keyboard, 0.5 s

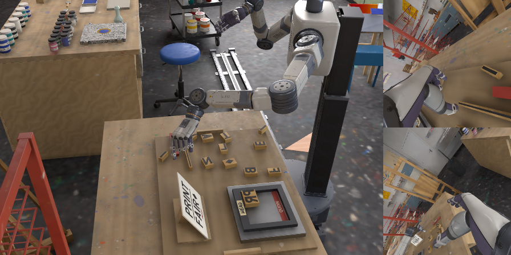R 160 732 1879, -26 15 -95, -89 35 30, 96, tips 15 -12 123, 21 106 124, 4 106 125, -13 107 122, -28 104 102. L -53 994 1214, 7 96 -28, 71 15 69, 48, tips 15 -4 125, 15 -90 125, 6 -43 74, -10 -40 66, -22 -39 59. Base. Camera 1092, -1 58 81, 100 2 0

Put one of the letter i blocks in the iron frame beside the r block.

L> a68 f22 w58 i5 q12 l3
